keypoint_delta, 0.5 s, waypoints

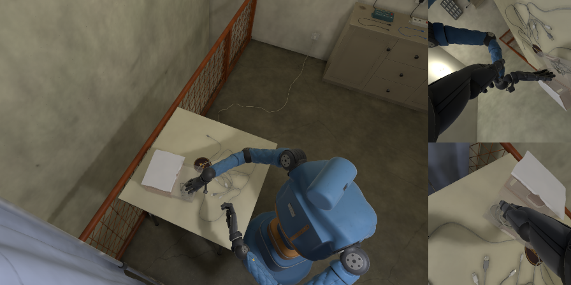R -27 1535 601, 32 94 -12, -90 34 26, 28, tips 58 103 74, 33 143 97, 6 153 101, -22 144 98. L 56 1352 414, -86 0 51, -51 0 -86, 0, tips 67 -95 79, 27 -80 104, 6 -85 111, -16 -79 105. Camera 2377, 2 85 52, 100 -3 0

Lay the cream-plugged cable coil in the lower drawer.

R456474507548459489568478483t500500500i500500500m500500500r501500499 L500500500i500500500m500500500r500500500
